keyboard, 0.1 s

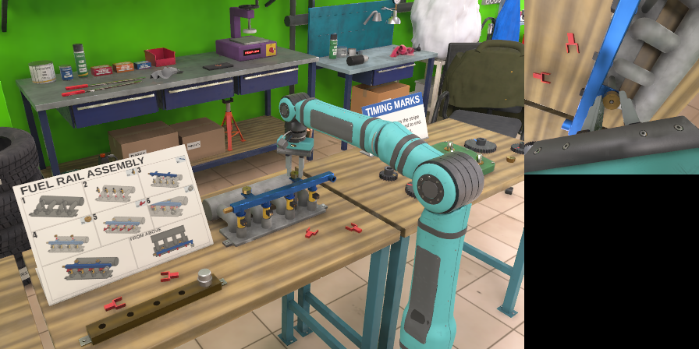R 97 667 1368, 0 100 0, -95 0 31, 28. Base. Camera 816, -1 44 90, 100 2 0

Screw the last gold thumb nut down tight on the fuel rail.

> e12 x28
